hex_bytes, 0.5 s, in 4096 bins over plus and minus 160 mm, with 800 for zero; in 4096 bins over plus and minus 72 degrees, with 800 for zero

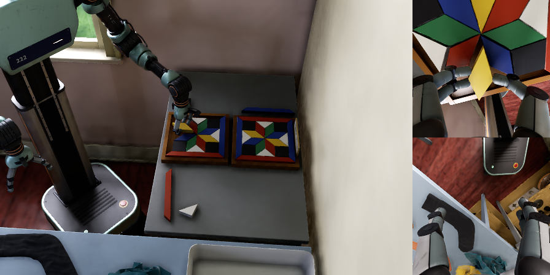R -641 1232 894, 0 100 0, 72 0 69, 126, tips 0 -75 146, 12 74 147, -12 74 147. L -112 1353 1230, 0 100 0, -43 0 -90, 33, tips 0 27 129, 12 -23 130, -12 -25 131. Base. Camera 1402, -1 75 66, 100 1 0

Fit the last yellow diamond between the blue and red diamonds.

8008008008008008000008008008008008008008008008008077E6868800800800D9E800800800800800800800800800800800800
